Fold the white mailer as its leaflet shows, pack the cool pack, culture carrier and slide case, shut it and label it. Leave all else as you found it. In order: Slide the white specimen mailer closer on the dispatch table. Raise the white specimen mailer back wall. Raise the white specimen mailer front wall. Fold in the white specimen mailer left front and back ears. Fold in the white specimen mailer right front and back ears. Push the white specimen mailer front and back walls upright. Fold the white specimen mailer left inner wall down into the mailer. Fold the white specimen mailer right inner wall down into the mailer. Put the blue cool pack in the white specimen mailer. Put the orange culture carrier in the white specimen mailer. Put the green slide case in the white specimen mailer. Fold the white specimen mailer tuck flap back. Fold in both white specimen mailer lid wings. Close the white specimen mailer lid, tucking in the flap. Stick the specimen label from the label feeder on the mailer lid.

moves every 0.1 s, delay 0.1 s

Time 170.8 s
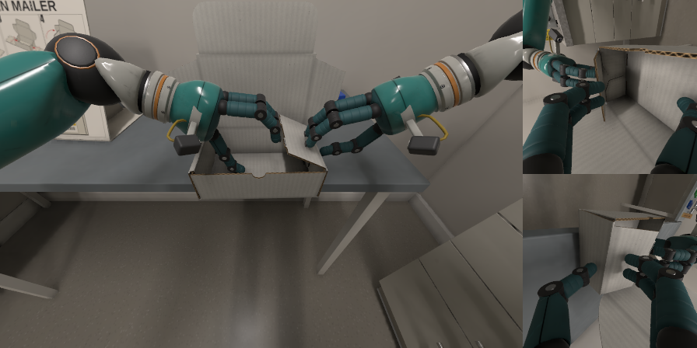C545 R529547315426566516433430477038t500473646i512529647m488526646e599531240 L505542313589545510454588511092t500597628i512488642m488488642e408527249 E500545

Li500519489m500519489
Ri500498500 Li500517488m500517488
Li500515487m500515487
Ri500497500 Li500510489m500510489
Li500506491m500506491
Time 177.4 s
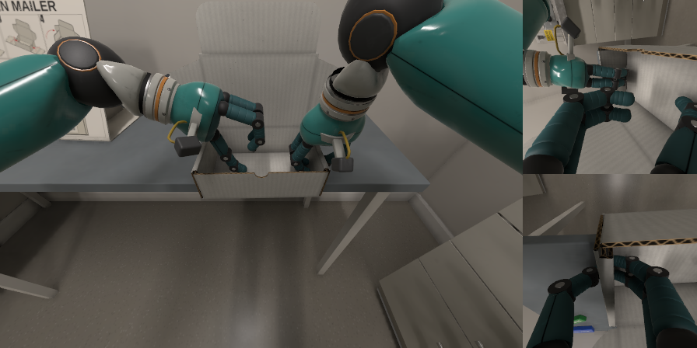C545 R529561316500596528400501497005t500488643i512510644m488509644e587525259 L505542313589544510455588512060t500595630i512518616m488518616e408527248 E500545

Rt500507497i500502501
hold
Rm500498499
Ri500503501
Ri500503502
Rt500509496i500501501m500496498
Rt500516492i500495499m500490496
R499503500t500519490i500493498m500488495
Ri500492498m500488495
R500504501
Rm500487495
hold
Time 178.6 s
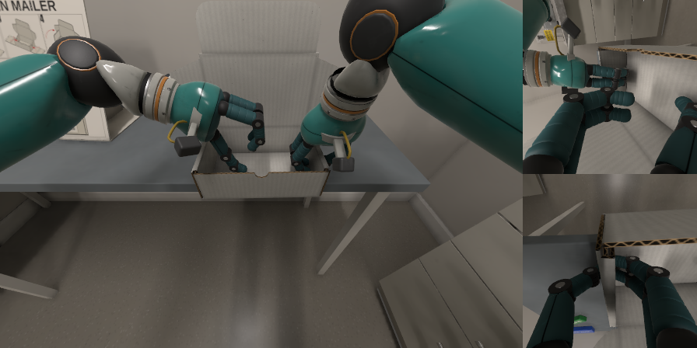C545 R529561316500596527400500497004t500489643i512510644m488510645e587525259 L505542313589544510455588512060t500595630i512518616m488518616e408527248 E500545

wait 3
Li500492510m500492510
Li500486514m500486514
Li500485513m500485513
Li500483512m500483512
Li500482511m500482511
Li500481510m500481510
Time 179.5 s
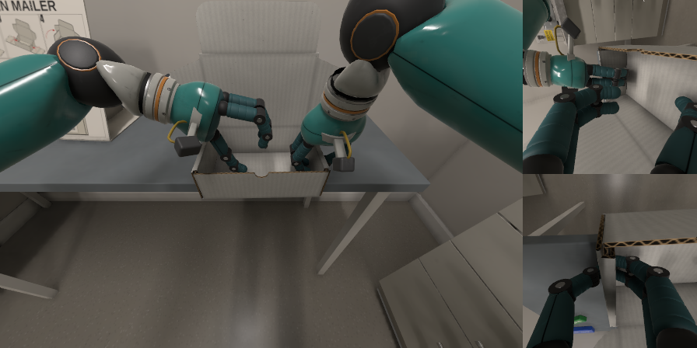C545 R529561317499596527400500497004t500489643i512510644m488510645e587525259 L505542313589544510455588512075t500595630i512503631m488503631e408527248 E500545

Li500480508m500480508
Li500483506m500483506
Li500487505m500487505
Li500491504m500491504
Lm500494503
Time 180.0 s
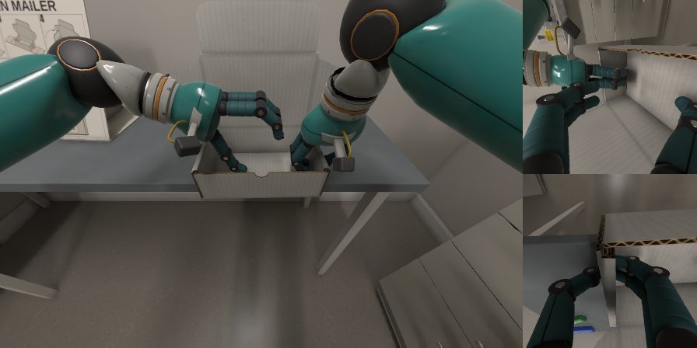C545 R529561317499596527400500497004t500489643i512510644m488510645e587525259 L505542313589544510455588512100t500595630i512478643m488478643e408527248 E500545

Li500497502
R500504500500500500500t500517492i500494499 L502506498
R500503500502499502500t500514493i500496500m500489495 L500495498t500504497
R500502500503499503500t500513494i500497500m500491496 L499485499498500498500
R500501500504499504500t500512495i500498501 L501482507499498505500t500502499
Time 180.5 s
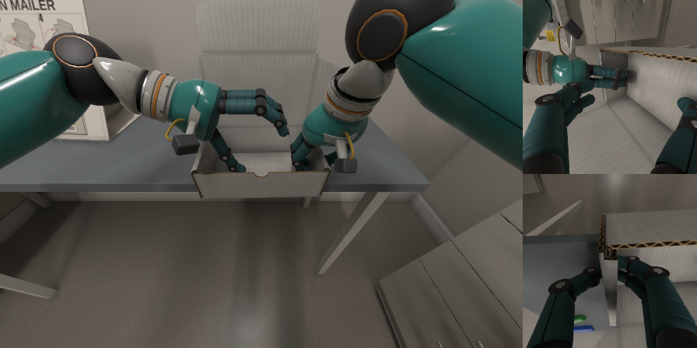C545 R529561316497596529400498496004t500489643i512510644m488510645e588525258 L505540312589544509455589511111t500598628i512470647m488471647e408527248 E500545

R500500500505498504500t500511495i500499501m500492497 L504488514500496513500
R501499500505498504500t500510495 L506494516500495516500
R501500499505499505500 L506497516500494517500
R500500499504499505500t500510496i500496499m500490496 L507500514500494518500
R500499499504499504500 L509502511501495518500
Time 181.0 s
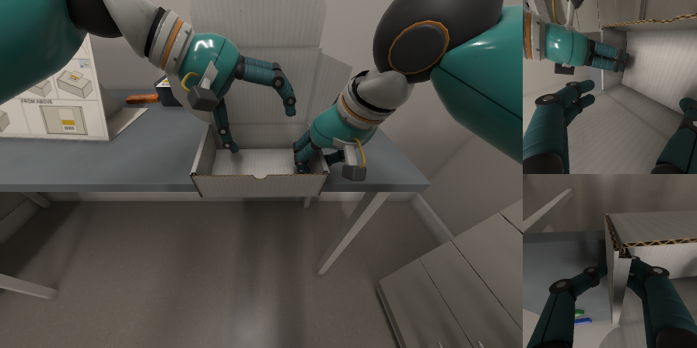C545 R529560316488592537401490493005t500490643i512512646m488511646e593527253 L507535319574565516433574506112t500600627i512470647m488471647e409518261 E500545

L510504510501495518500
L512505509500494518500
Rt500509496 L518509507500494518500
L524512504500495517500
L520511501500497510500
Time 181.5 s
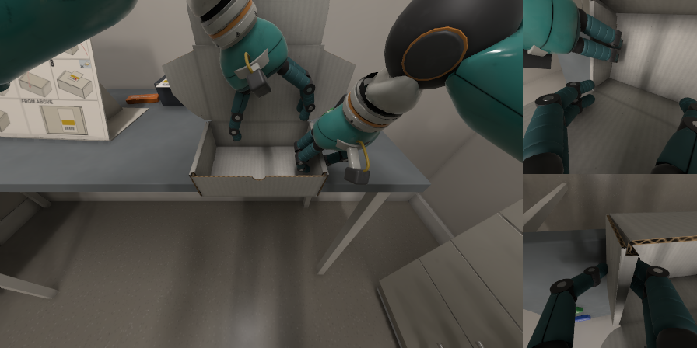C545 R529559316486591540401488492005t500490643i512512646m488511646e595527251 L514539325546586523412548499112t500600627i512471647m488471647e422509275 E500545

L511508500
L506508500
L505507500
L504505499
hold
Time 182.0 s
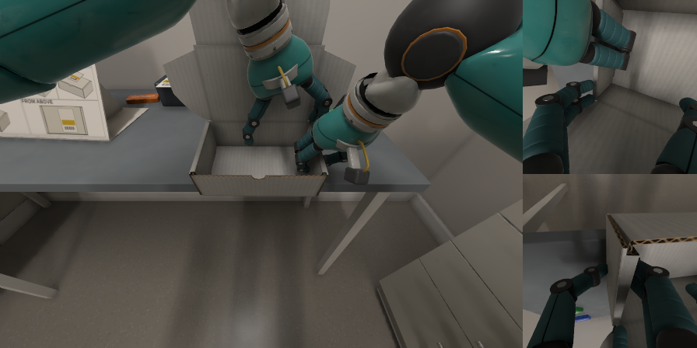C545 R529559316486591539401488492005t500490643i512512646m488511646e595527251 L519543325541588524410543497112t500600627i512471647m488471647e431508278 E500545

L500501500
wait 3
R500501499
hold
L500501500500500501500
R501501500
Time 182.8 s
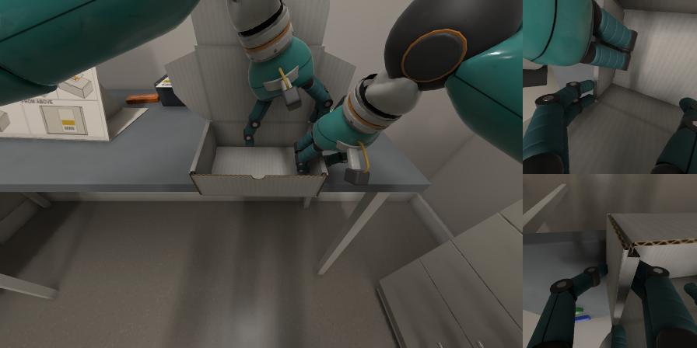C545 R529560316486591539401488492005t500490643i512512646m488511646e595527251 L520543325541588524410543497112t500600627i512471647m488471647e431508278 E500545

L500500500
hold
L498501500
L496503501
L496506501
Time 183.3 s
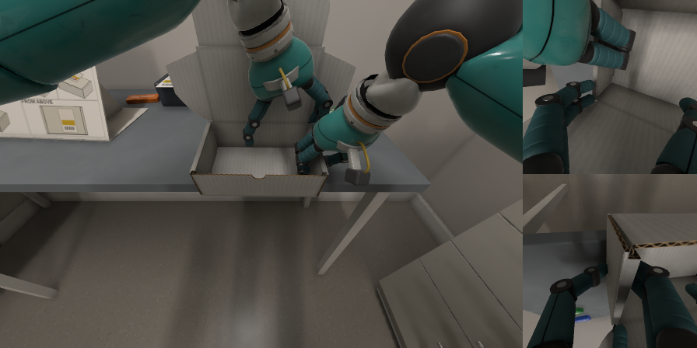C545 R529560316486591539401488492005t500490643i512512646m488511646e595527250 L519544325540588524409542497112t500600627i512471647m488471647e431508278 E500545

L497508501
L499509501
L499511501i500501499
L499512501i500504499
L499512501i500507499
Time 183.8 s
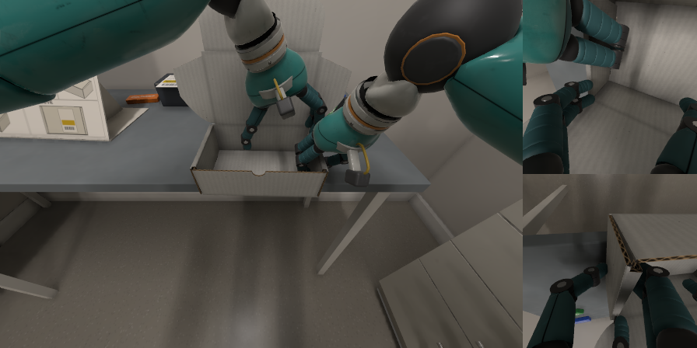C545 R529560316486591539401488492005t500490643i512512646m488511646e595528250 L518546326541588524409542497113t500600627i512468647m488471647e430510277 E500545

L498513500i500510499
L497515500i500515500
L497516500i500515501
Li500513501
Li500514501
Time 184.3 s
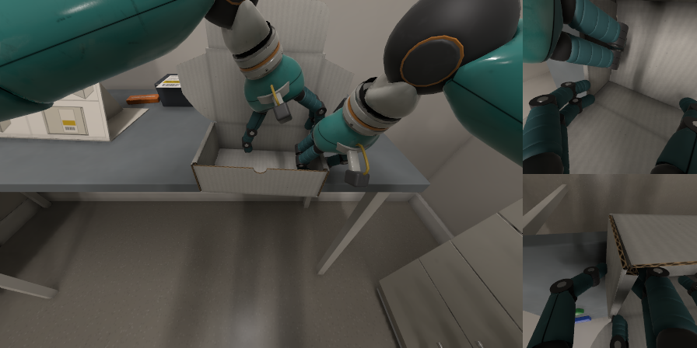C545 R529561316486591539401488492005t500489644i512512646m488510646e595528250 L518548326544587524411545498115t500600627i512464646m488471647e429511276 E500545

Li500516500
hold
hold
hold
R500498501501500501500t500515493i500491497m500487494 L499494500t500493506i500499499m500503500
